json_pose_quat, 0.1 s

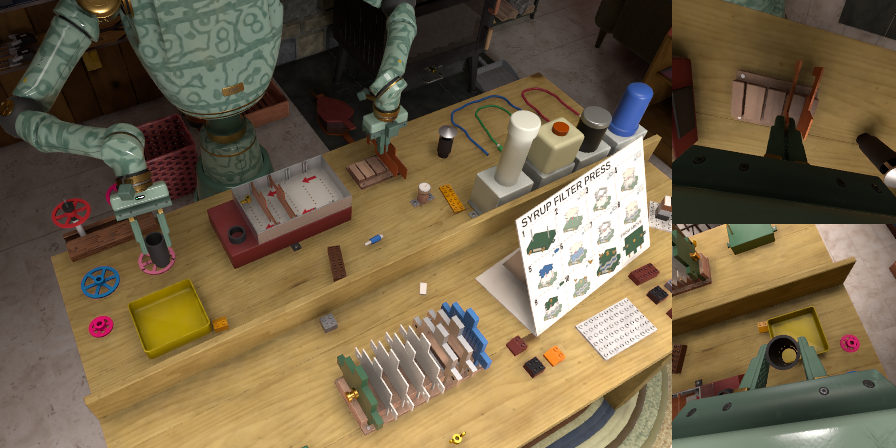R 522 -344 213, 59 -7 -80, -9 -100 2, 39. L 391 302 81, 0 0 -100, 0 100 0, 2. Base. Camera 1328 -373 1185, -54 31 -78, 48 87 1
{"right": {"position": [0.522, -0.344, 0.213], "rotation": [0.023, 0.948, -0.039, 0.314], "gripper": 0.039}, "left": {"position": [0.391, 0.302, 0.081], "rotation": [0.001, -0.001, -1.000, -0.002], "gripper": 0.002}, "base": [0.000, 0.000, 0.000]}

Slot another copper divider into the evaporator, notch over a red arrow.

{"right": {"position": [0.522, -0.344, 0.214], "rotation": [0.023, 0.948, -0.039, 0.315], "gripper": 0.029}, "left": {"position": [0.391, 0.300, 0.125], "rotation": [0.000, -0.027, -1.000, -0.002], "gripper": 0.000}}
